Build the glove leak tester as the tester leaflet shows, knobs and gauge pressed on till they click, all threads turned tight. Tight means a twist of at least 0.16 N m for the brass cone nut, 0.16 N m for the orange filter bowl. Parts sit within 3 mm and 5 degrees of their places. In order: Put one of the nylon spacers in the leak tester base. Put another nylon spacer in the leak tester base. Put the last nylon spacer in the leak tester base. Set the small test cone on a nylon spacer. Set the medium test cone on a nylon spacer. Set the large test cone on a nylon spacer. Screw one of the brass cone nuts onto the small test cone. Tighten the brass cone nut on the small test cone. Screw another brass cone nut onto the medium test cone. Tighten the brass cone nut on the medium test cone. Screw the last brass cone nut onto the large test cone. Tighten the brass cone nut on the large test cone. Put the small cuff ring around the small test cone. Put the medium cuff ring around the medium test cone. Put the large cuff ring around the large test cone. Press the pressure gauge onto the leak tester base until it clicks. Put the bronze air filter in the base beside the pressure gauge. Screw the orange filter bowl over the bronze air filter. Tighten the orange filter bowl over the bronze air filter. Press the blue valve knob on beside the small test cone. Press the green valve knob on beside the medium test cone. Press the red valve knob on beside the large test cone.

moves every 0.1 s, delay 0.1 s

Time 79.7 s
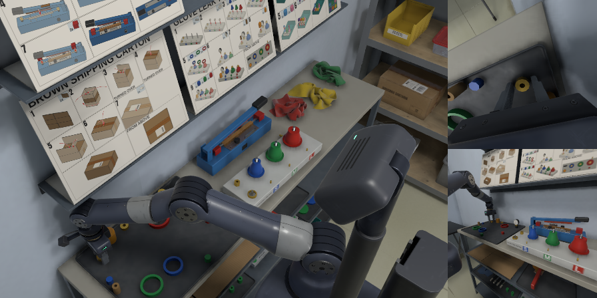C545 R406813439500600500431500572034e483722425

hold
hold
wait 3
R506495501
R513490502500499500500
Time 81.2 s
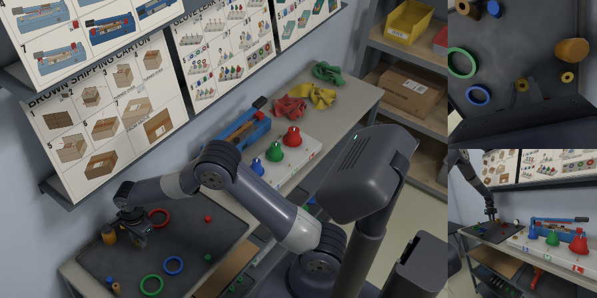C545 R439804449500600500419500559026e502693429

R542487531500491499500
R543487532500491499500
R542487533500491500500
R542487533500490500500
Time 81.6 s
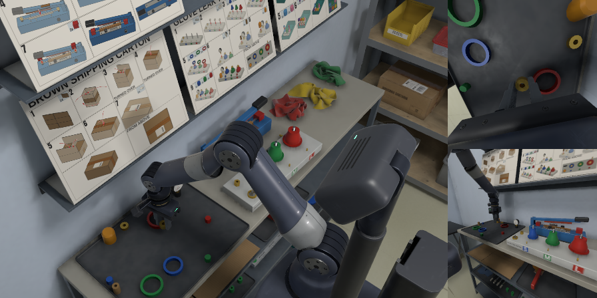C545 R457799463500600500412500547026e513684435

R542487532500491499500
R542487532500491499500
R542488532500491500500
R541488531501491500500
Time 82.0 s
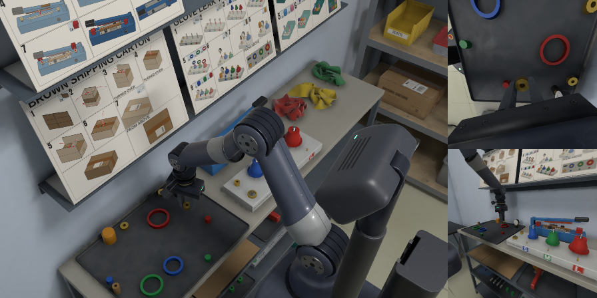C545 R475794477500600499406500534026e525678441

R542487532501491500500
R542487532500491500500
R542488532500491499500
R541488532500491499500
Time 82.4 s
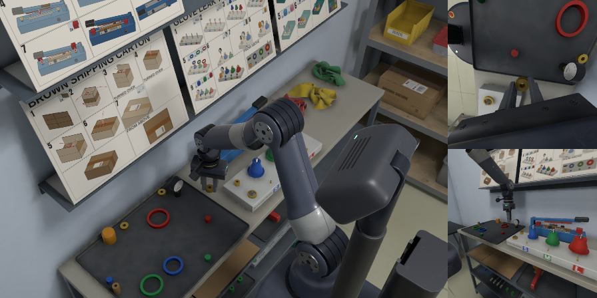C545 R493789492499600500402499520026e536674445

R541487532500490500500
R541488532501491500500
R541488532501491500500
R541488532500491500500
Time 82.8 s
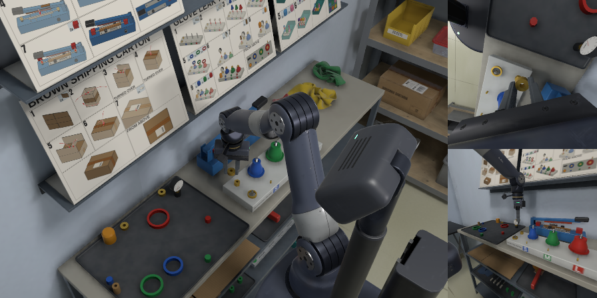C545 R511783506500600500400500506026e545673449

R538489530500491499500
R534490526500492499500
R526492519500495500500
R517495512501497500500
